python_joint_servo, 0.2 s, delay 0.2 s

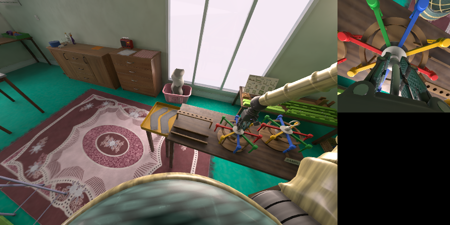R joints 145 49 -16 108 -58 -30 -152, 563 -616 191, 1 -1 -100, 34 94 0, 26. Torso joints 777. Base. Head -8 46. Camera 130 -12 871, 69 -10 -72, -14 -99 0
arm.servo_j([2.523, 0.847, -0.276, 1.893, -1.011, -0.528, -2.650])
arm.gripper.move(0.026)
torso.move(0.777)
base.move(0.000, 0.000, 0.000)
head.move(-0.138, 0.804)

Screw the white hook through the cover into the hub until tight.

arm.servo_j([2.491, 0.850, -0.265, 1.885, -1.019, -0.508, -2.642])
arm.gripper.move(0.000)
head.move(-0.135, 0.805)
